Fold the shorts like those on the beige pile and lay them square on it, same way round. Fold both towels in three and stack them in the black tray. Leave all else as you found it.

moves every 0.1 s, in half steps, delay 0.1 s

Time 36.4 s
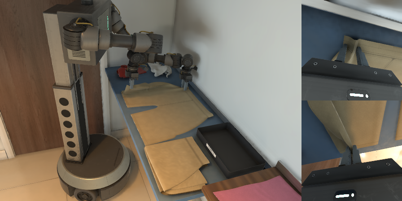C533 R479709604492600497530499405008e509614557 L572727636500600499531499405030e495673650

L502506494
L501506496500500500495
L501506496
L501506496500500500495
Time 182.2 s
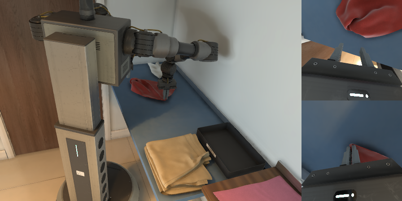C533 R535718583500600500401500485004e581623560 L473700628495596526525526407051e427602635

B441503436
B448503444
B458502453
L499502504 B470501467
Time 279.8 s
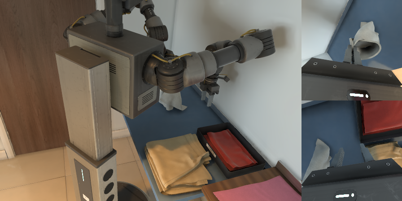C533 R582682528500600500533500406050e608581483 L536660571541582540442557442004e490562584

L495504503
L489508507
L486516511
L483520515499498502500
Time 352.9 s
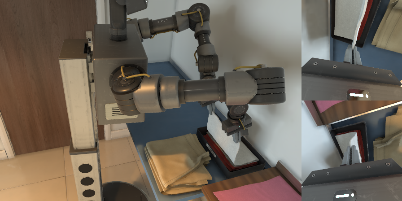C533 R602681453528596509409530471003e578579397 L585682505529595509409530472003e558576544

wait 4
R503502503 L503502503
R506506502 L506506502
R510510503 L510512503
R515514504 L515514504
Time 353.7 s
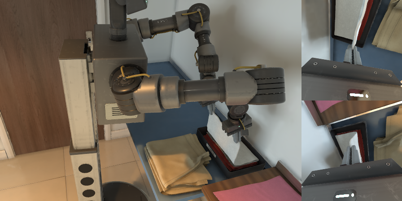C533 R602681454528596509409530471003e578579397 L586683505529595509409530472003e559576545

R519518505 L519518505
R522520508e506524508 L521520506
R522522508e507536503 L522520508e507530513
R524522509e507536503 L522520508e508538519
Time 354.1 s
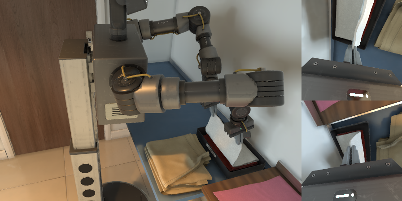C533 R606684455528596509409529471003e579582399 L589686506528595509409530472003e559580545

R523522506 L522520508
R524520509 L522522508
R522520508500500497500 L522522508
R522522508 L521522506
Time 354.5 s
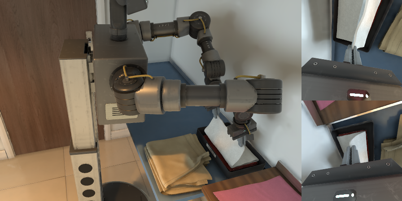C533 R610689456528596509409529471003e580588400 L594690508528595509409530472003e561586547

R521522506 L521520506500502497500e504528508
R523522506 L521520506e504536514
R522522508501500498500 L522520508e504536511
R522522508 L522522508e503526500
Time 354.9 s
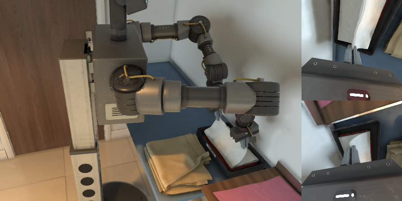C533 R615693457529595509409530471003e581592402 L598695509529595509409531472003e561592549

R522522508 L522522508501500498500
R523522506501502498500 L521520506
R523522506 L523520506500500497500
R525520507500500497500 L523520506e502530504
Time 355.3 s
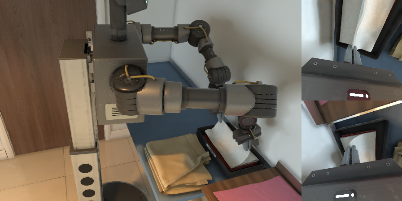C533 R619698459530595509409531472003e582596405 L603699511530595510409532472003e562596548

R524520509e502526510 L522522508e501538506
R522522508501500496500 L521520509501500498500
R523522506e500532503 L522522508
R523522506 L522520505500500497500
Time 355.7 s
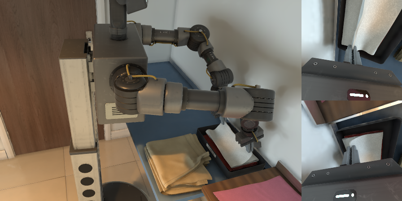C533 R624702461531595510410532472003e582601407 L607703512531595509410532472003e562602549

R523522506 L522520505500500497500
R524520509500500497500 L522518508e500526497
R521522509 L522520508501500498500e497532500
R522522508503500497500 L521520509e497530500
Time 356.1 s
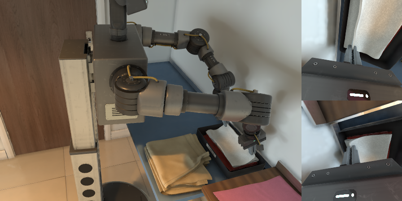C533 R629707462532594510410534472003e583606410 L612707513532594510410534472003e562607548

R523522506 L522520508500500497500
R522522505501500498500 L521520506
R518522507500500497500 L517520504501500498500
R513518506 L512518504501500498500
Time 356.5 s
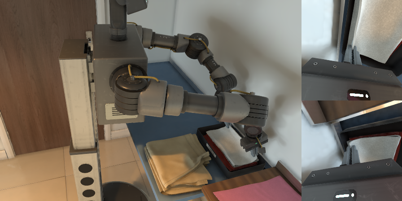C533 R634711463533594511410535472003e582611413 L617711515534594510411535472003e561612548

R507514503 L509512502
R504510501 L504510501
R503506500 L502506501
hold
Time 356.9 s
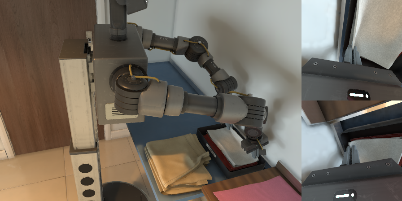C533 R636714464534593511411536472003e582614416 L619715515534593510411536472003e561615546

hold
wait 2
R499500502
L499500502
R499500504 L499500504
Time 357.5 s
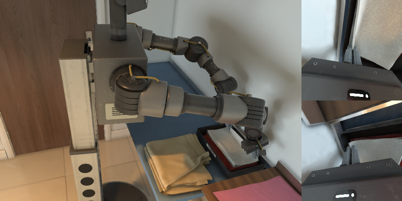C533 R636715464534593511411536472003e582614416 L619715515534593510411536472003e561615546

R498500506 L497500507
R497500507 L497500507
R495502506 L497500507
R496502505 L496500505
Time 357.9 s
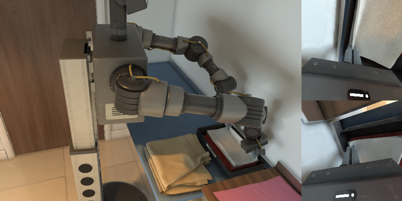C533 R635715465534593511411536473003e582614416 L618715517534593510411536472003e561615547

R497500503500498500500 L497500503
hold
hold
R500500500
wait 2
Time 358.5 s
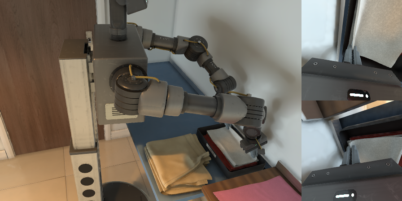C533 R635715466534593511411536472003e582614417 L618715517534593510411536472003e561615548

hold
R502500501500500500504 L500498500500498500510
R502498501500500500508 L502498501500498500509
R504498501 L504498501
R504498501500500500507 L504498501500500500512
R504498501 L504498501
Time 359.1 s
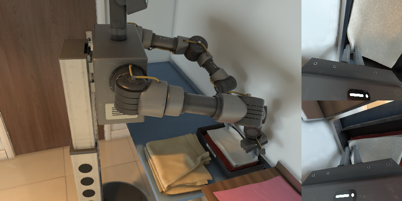C533 R636715466534593511411536472018e582614417 L618715517534593511411536472012e561615548

R504498501500500500506 L504498501500500500511
R504498501 L504498501
R503498503 L503498503
R502498501
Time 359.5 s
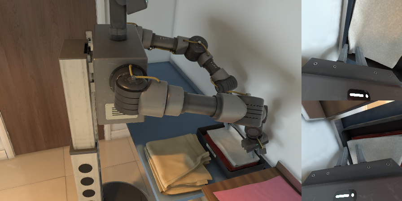C533 R637715466534593511411536472024e582614418 L619714518534593511411536472024e561615548

L502498501
hold
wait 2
R498492499 L498494499
R497484500 L496486499
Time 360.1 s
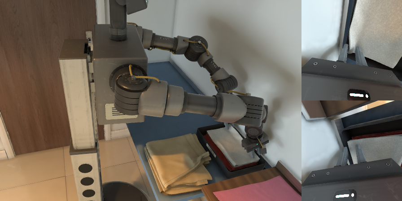C533 R637714466534593511411536472024e582614418 L620714518534593511411536472024e561615548

R496474499 L494474498
R494466498 L493466497502502501503
R490458497499502502500 L490458497
R487452494497502503505 L487454497500500503506
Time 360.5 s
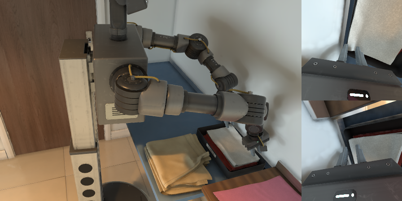C533 R636710466534593511411536472024e582611416 L619710517534593511411536472024e561611549

R485450493498500506500 L484450497498500506500
R484450492498500506508 L481450498497500507503
R483450489499500507500e499454489 L480452499499500507500e501456511
R484450487498500509504e499454489 L477452500499500507504
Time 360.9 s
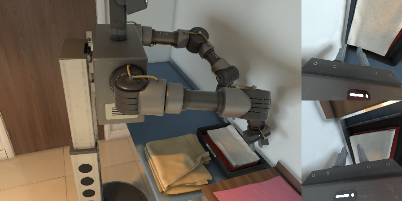C533 R633701465532594510410533472032e583604413 L616700517531594510410533472033e562604552

R483452486498500509500 L479452501498500509500
R481454485497500507503 L477452502497500507503
R483454483497500507500 L476454504497500507500
R482456480497500507504 L472456506498500509504
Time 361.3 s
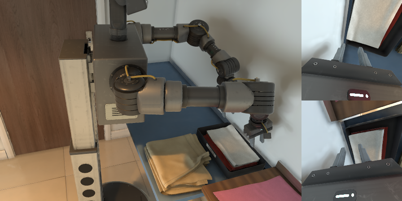C533 R630691462527596508408528471039e582595410 L611691517527596509408528472040e561596555

R481456476497500507500 L472456506498500509500
R481456476499500507503 L472456506499500507503
R479456475499500507500 L471456507498500506500
R479458475498500509500 L471458507498500506500
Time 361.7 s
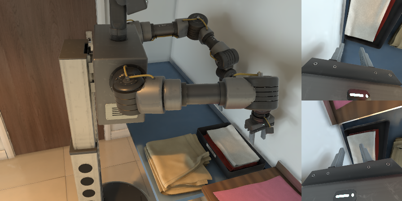C533 R626682458522597507407523471046e581589406 L606682518522597507407523472047e560590559

R482464478 L474464510498500506500
R484470482498500506504 L477470510499500507503e493472512
R487478484 L481478508
R492484488 L487482503499500504500
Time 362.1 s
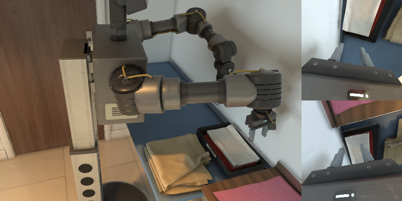C533 R622674453518598506406519471050e580584401 L600675520518598506406519471050e558584563

R496492492499500502500 L492492501
hold
hold
hold
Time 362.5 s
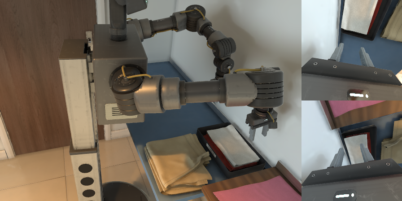C533 R621672451517598505406517471050e579582400 L599672520516598505406517471050e558582564

R498498499 L504506495
L506512489499500502500
R497496495500498500500 L508522484499500504500
R495496493499498502503 L512530479499500504497
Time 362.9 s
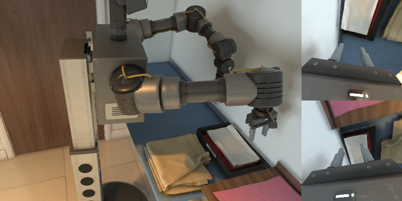C533 R621672451517598505406517471050e579582400 L599673519516599505406517471050e558583563

R492494491499496502500 L517538475498500506500
R489494488500496503505 L518542471498498506500
R483494486500496503500 L516548471497498507496
R480494484499496502500 L516550471497500507497
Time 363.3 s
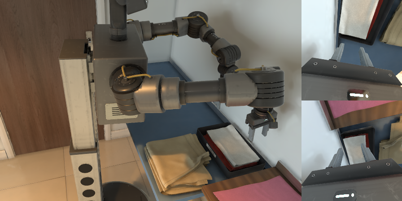C533 R620671450516599505407516468055e579581398 L602681515511599504405512471047e560589557

R475496483499496502500e492488481 L516550474497500507500
R474496481499496502503 L515552476498500506500
R471496479499496502500 L512554476498500506500
R469496478499496502500 L510554478497500507496
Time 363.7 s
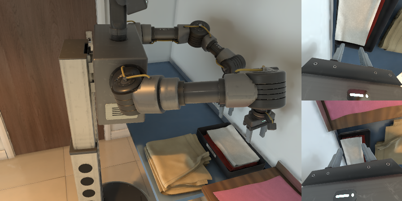C533 R615670446514599504407515466058e577579394 L605691509506600502405506470044e562598548

R466498478500496503500 L508554481497500507500
R465500477499496504507 L507556482498500506500
R459500474498494506500 L507556485
R454500471498492506503 L507554488
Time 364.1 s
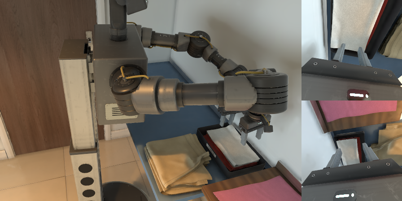C533 R609670442513599505408514463065e575578388 L607702505501600500405501470040e562607539

R455498473498494506500 L505548491500500500500
R459498477496496505500 L503540493
R470500483497496503500e491490485 L503528497
R477500487 L501520498
